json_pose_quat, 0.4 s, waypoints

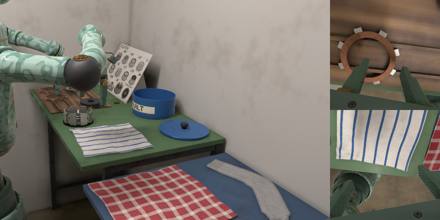R 406 -176 187, 0 0 -100, 43 -90 0, 110. L 358 393 58, 0 0 -100, 1 -100 0, 54. Base. Camera 146 -1289 537, 42 85 -32, 90 -42 7
{"right": {"position": [0.406, -0.176, 0.187], "rotation": [0.001, -0.975, -0.223, 0.001], "gripper": 0.110}, "left": {"position": [0.358, 0.393, 0.058], "rotation": [0.002, 1.000, 0.005, 0.001], "gripper": 0.054}, "base": [0.000, 0.000, 0.000]}

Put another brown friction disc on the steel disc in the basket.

{"right": {"position": [0.407, -0.176, 0.187]}, "left": {"position": [0.353, 0.426, 0.052], "rotation": [0.001, 0.999, 0.047, 0.000]}}
